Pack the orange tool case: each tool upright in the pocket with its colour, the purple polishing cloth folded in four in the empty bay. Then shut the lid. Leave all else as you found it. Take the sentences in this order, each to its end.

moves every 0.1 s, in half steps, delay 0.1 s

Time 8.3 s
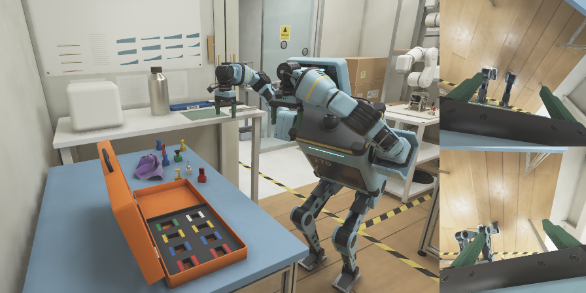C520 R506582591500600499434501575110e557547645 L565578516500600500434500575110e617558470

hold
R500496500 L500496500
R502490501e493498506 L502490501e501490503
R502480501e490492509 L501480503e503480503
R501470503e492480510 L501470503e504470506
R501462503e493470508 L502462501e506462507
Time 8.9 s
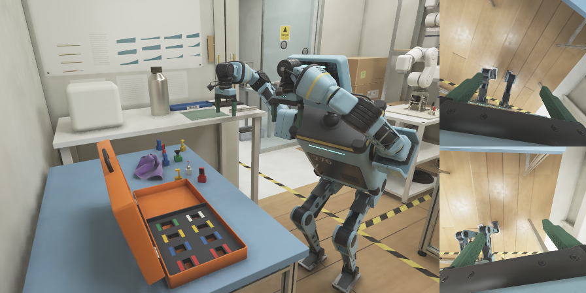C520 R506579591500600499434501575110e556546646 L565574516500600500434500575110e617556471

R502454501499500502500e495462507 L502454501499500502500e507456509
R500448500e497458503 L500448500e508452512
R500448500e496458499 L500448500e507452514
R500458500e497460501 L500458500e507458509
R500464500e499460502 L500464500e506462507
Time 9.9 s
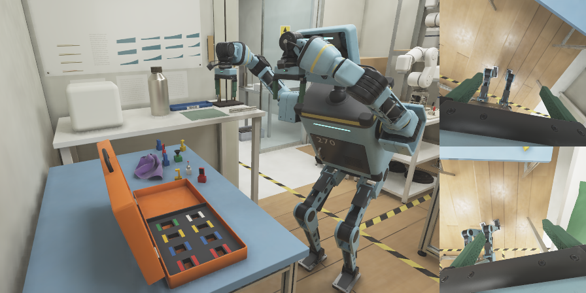C520 R507555591499600499434501575110e555525647 L566550516499600500434500575110e621533476

R501464498e498464499 L501464498e506462507
R501462498e500464500 L500462500e503462508
R500464500e500464500 L498462499e503462508
R500464500e500464500 L498464499e504462506
R500460500e500462500 L500462500e503462508
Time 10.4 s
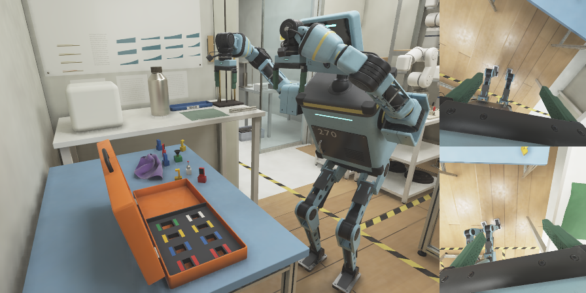C520 R506545591499600499434501575110e555515647 L565540516499600500434499575110e622523478

R498456499e501462498 L500458500e505458509
R500462500e498462499 L500460500e505460509
R500464500e500462500 L500462500e504460506
R500460500e500462500 L500460500e503460508
R500458500e499462497 L500460500e503460508
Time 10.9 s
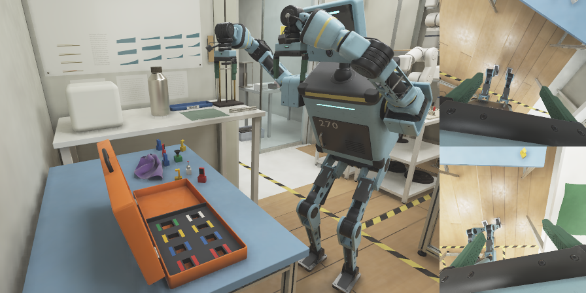C520 R506534591499600499434501575110e555505647 L565529516499600500434499575110e623512480

R500460500e499462497 L500460500e503460508
R498460499e499462497 L500460500e503460508
R498462499e498462499 L498462499e503460508
R500462500e498462499 L498464499e504460506
R500466500e497464501 L500466500e503462503
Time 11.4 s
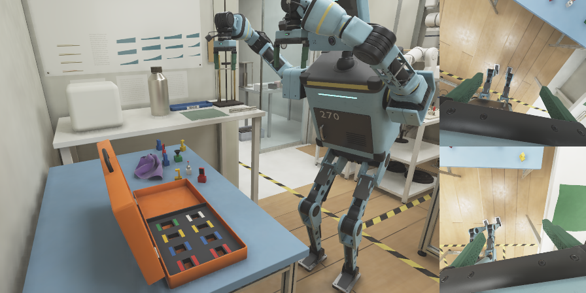C520 R506523591499600499434501575110e554494647 L565519516499600500434500575110e625501482

R498476499e497468503 L501474498501500498500e503468499
R498486499501500498500e496480500 L499484497e503480499
R499496497 L496496499
hold
hold
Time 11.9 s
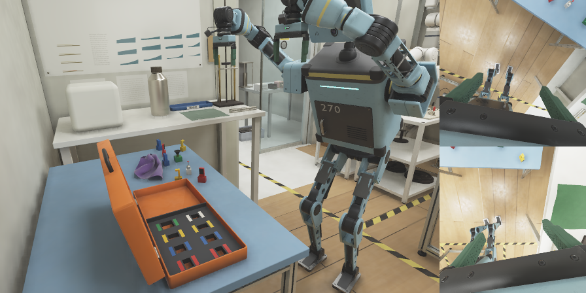C520 R506519591500600499434501575110e553488647 L565515516500600500434500575110e625495482

L502496501
hold
E500501
E501516
E502544
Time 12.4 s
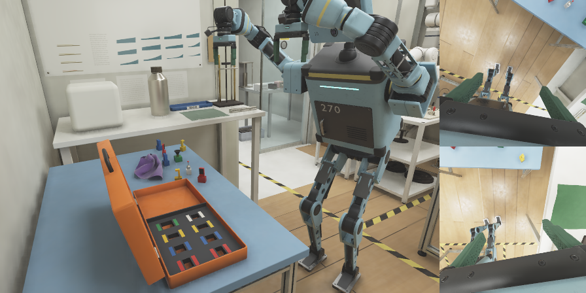C520 R506519591500600499434501575110e554488647 L565514516500600500434500575110e625495483

E503573
E504589
E504583
E503557
hold
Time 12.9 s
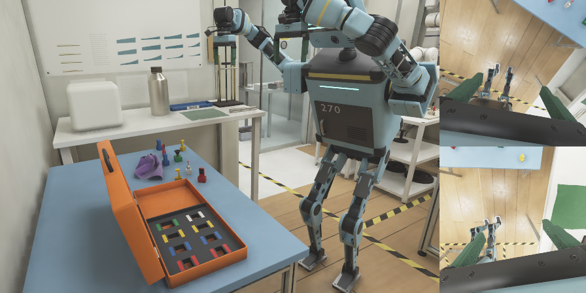C520 R506519591500600499434501575110e554488647 L565514516500600500434500575110e625495483

hold
hold
hold
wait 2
R500500500500500500494 L513512486500504500496
R500500500500500500488 L529528469500506500490e529504443
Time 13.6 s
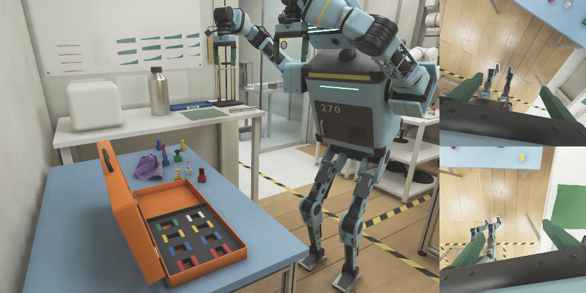C520 R506519591500600499434501575110e554488647 L565514516500600500434500575110e625495483

L544542449500510500500e551498422
R501500498500500500495 L554550440500512500493e556508415
R500500500 L558556436500514500500e557524411
R499500502500500500494 L558558436501514498494e567520420
L558556436501514498500e570520428
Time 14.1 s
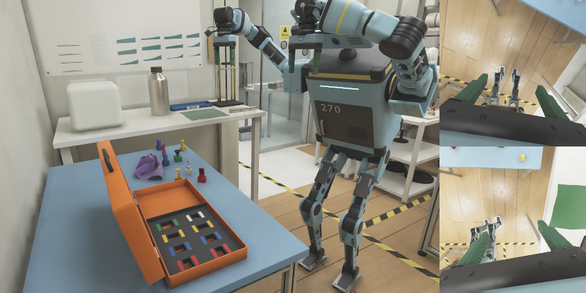C520 R506519591500600499434501575093e553488647 L577526503499600500442500581093e637498462

R502500501500500500494 L560556436501514498493e566530432
L559556434500514500500e564538436
R500500500500500500494 L559558432500514500493e567544439
L559558434500514500500e568546447
R500498500500500500494 L558556436501514498494e573548451
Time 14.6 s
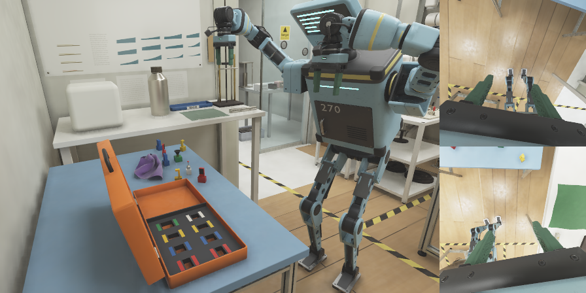C520 R506519591500600499434501575075e554488647 L593542485499600500453500588073e656506444

R500498500 L558556436501514498500e574544460
R500500500500500500495 L559556434500514500493
L559558434498514499500
R500500500502500501494 L558558436498514499493
L558558436500514500500
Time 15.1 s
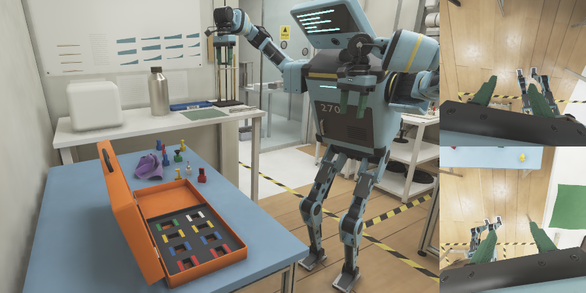C520 R506519591500600499434501575064e554488647 L609558467500600500465500594060e676519433

R500500500500500500494 L559556434500512500494
L558556436501512498500
R500500500500500500494 L554552440501512498497e573528503
L542542453498510499500
L529528467498508499500
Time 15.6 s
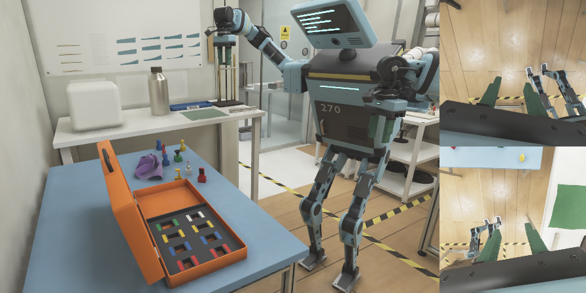C520 R506519591500600499434501575046e554488647 L624573450500600501477499597044e698531431

L516516483
hold
hold
hold
hold
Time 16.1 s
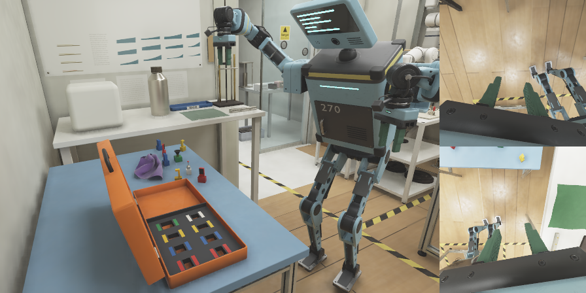C520 R506519591500600499434501575046e554488647 L628577445500600500481500598044e703533431

hold
B504502500
B511505499
B520508498
B528511497
B535514496
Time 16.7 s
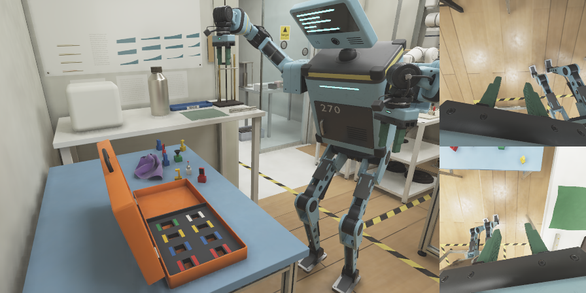C520 R504519588500600499435501576046e552488643 L626577441500600500481500598044e701533427

B541516495
B547519494
B552521494
B557523494
B561525493
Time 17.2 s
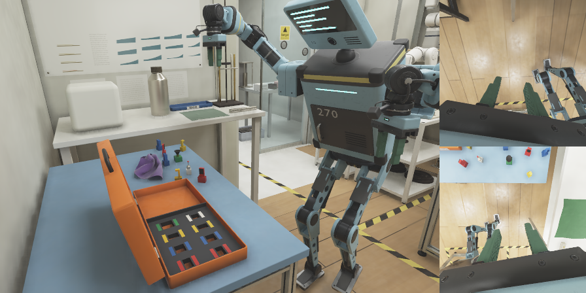C520 R493519568500600499436501577046e542488623 L612577420500600500483500598044e687533404

B563526493
B565526493
B565526493
B565526493
B563525493
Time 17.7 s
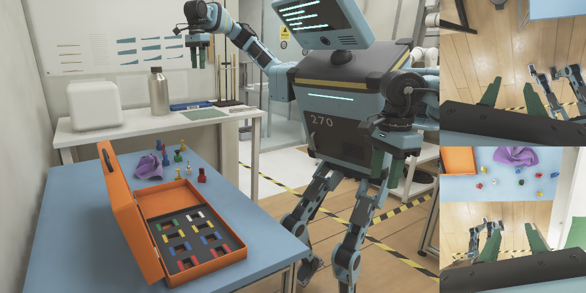C520 R476519539500600499438501579046e526488593 L591577387500600500485500599044e665533370

B560524493
B557523493
B552521494
B548519495
B542517495
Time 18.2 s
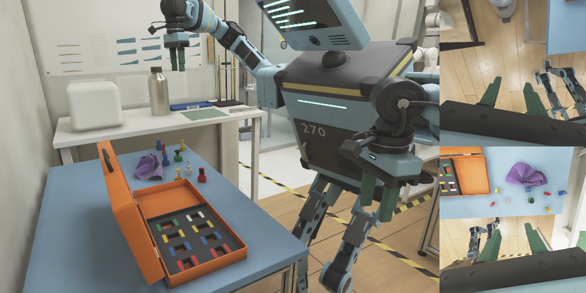C520 R459519513500600499440501580046e511488565 L570577358501600500488500599044e644533339

B535514496
B528511497
L503498503499500502500 B520508498
B512505499
hold
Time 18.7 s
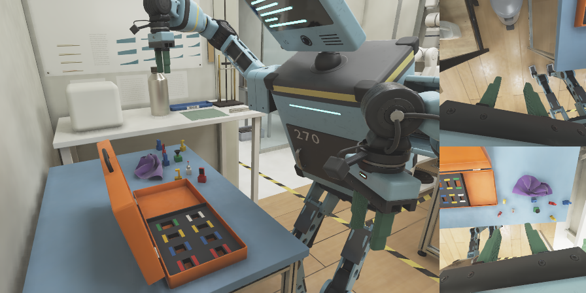C520 R449519498500600499441501581046e502488550 L559577342500600500489500599044e633533323

hold
hold
hold
R499500497
hold
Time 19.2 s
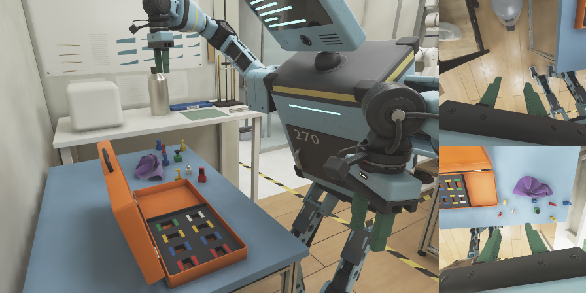C520 R449519498500600499441501581046e501488549 L558577342500600500489500599044e632533322

hold
hold
E491506
E470518
E449531
E443534
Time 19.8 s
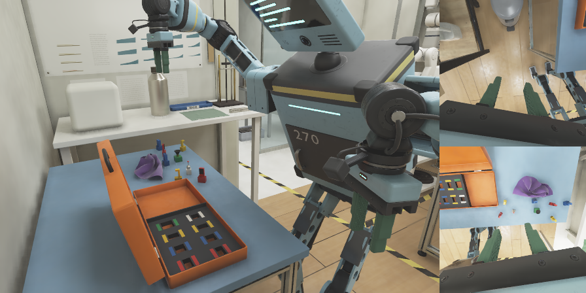C520 R449519498500600499441501581046e501488549 L558577342500600500489500599044e632533322

E459525
hold
hold
hold
hold
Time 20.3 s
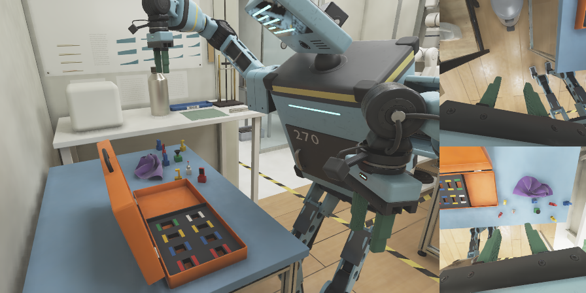C520 R449519498500600499441501581046e501488549 L558577342500600500489500599044e632533322

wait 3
R500504504500502500500
R497510516500506500500
R494520532500512500500
R491532545502518500500
R490546555502522498500
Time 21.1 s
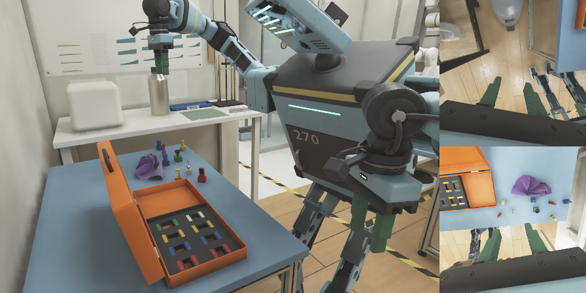C520 R448521501500600499445501584046e502490552 L558577342500600500489500599044e632533322

R489560561502526498500
R493576564502528496500
R495588560502528496500e502562548
R498600550502528494500
R503610534502526494500
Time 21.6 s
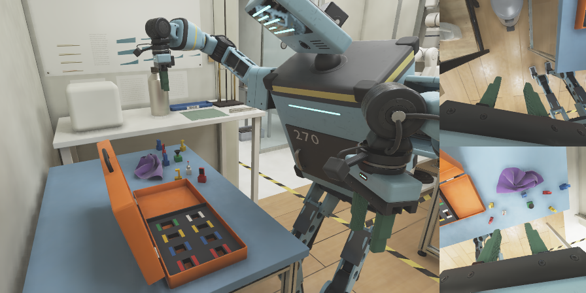C520 R446539517503600501467500594046e502503564 L558577342500600500489500599044e632533322

R507616517502520494500e488590531
R510618497502516494500e482596523
R514616475502512496500e477594510
R517606455502508498500e472590498
R519596437500504500500e467586487
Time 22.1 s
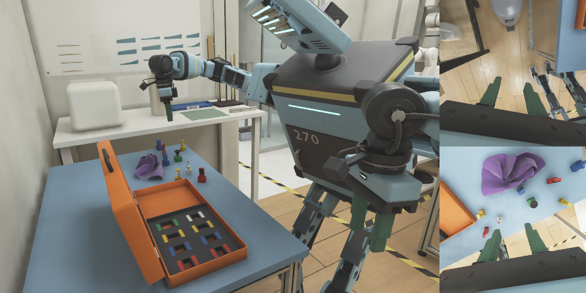C520 R448570519508600501485500599046e499527571 L558577342500600500489500599044e632533322

R522584427500500502500e467580479
R522570421500496504500e466568473
R522556421500494506500e468554470
R522542423497494508500
R523532434497494508500
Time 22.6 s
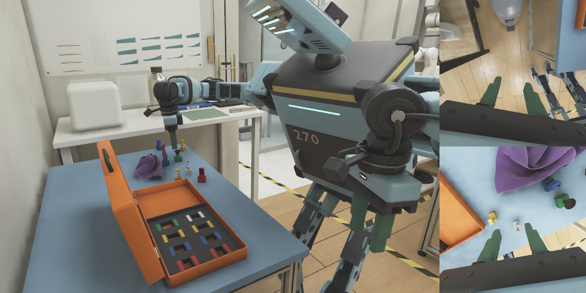C520 R453591500505600502484499599046e489547565 L558577342500600500489500599044e632533322

R518522445498494506500e480526472
R513516457498496504500e484514479
R510508473498496504500
R505504486
hold
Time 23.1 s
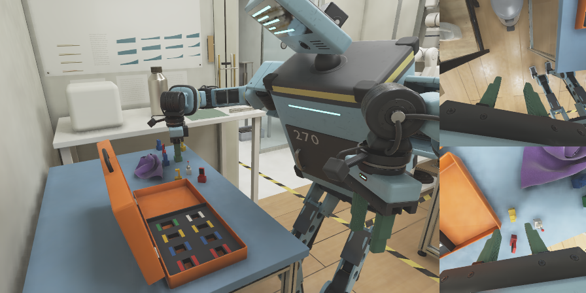C520 R458597487500600500480500598046e484554558 L558577342500600500489500599044e632533322

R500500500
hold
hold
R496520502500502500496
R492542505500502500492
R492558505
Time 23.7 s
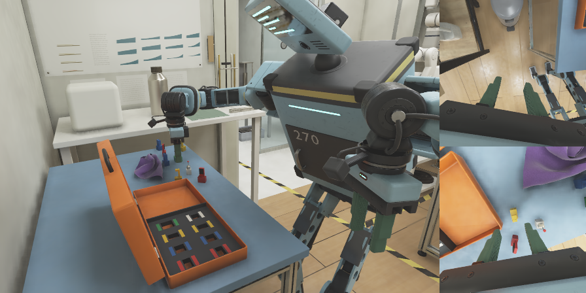C520 R458599486500600500480500598042e484554558 L558577342500600500489500599044e632533322

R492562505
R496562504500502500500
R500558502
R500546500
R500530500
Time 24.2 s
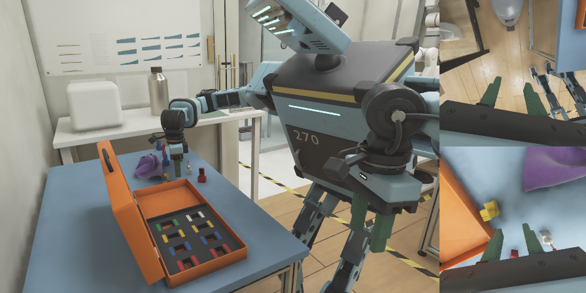C520 R456615487500600500481500598038e485558558 L558577342500600500489500599044e632533322

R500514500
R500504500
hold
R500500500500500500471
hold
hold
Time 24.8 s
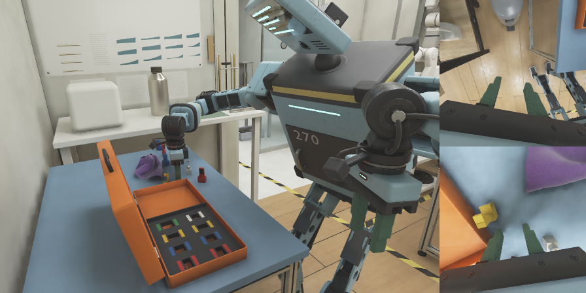C520 R456619487500600500481500598037e486559558 L558577342500600500489500599044e632533322

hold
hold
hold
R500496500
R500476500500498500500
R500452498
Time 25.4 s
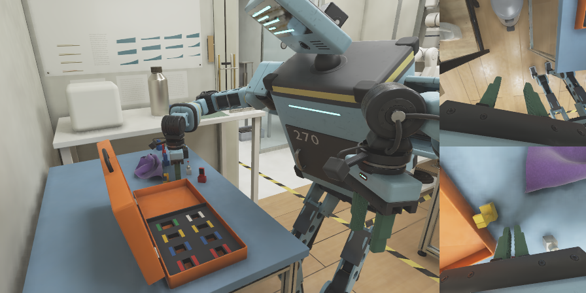C520 R456619487500600500481500598008e486559558 L558577342500600500489500599044e632533322

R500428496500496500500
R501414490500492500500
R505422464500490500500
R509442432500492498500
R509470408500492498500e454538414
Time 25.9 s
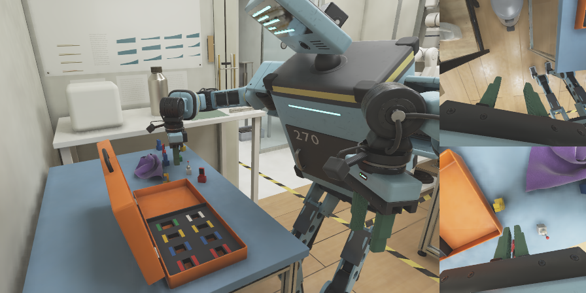C520 R457600484500600500476500597008e483557556 L558577342500600500489500599044e632533322

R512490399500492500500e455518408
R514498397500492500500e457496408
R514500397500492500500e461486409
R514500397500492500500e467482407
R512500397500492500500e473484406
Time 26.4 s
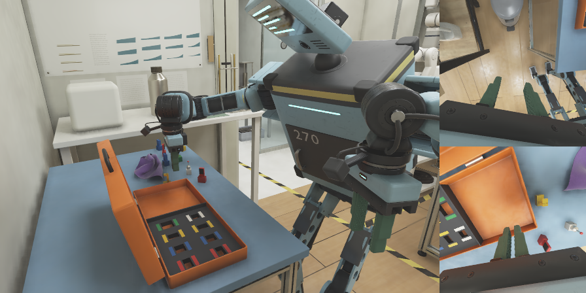C520 R460596457501600500468500595008e471560531 L558577342500600500489500599044e632533322

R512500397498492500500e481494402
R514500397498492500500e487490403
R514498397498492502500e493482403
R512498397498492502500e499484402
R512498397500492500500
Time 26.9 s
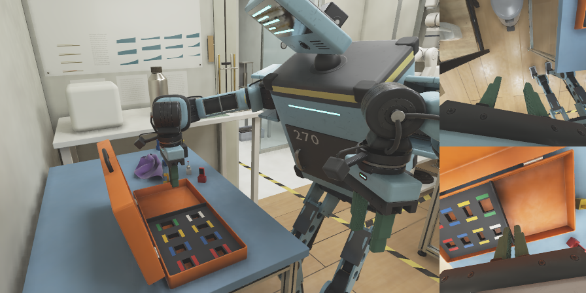C520 R463596429500600500461500592008e466556505 L558577342500600500489500599044e632533322

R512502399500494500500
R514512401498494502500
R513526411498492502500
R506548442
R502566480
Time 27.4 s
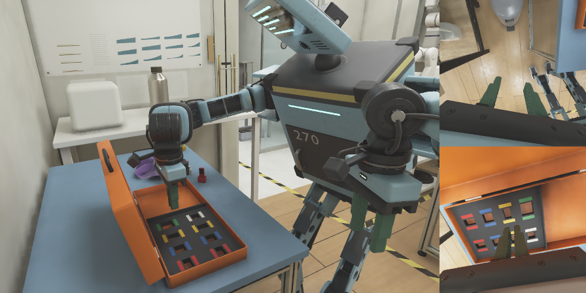C520 R467598402500600500455500589008e471556478 L558577342500600500489500599044e632533322

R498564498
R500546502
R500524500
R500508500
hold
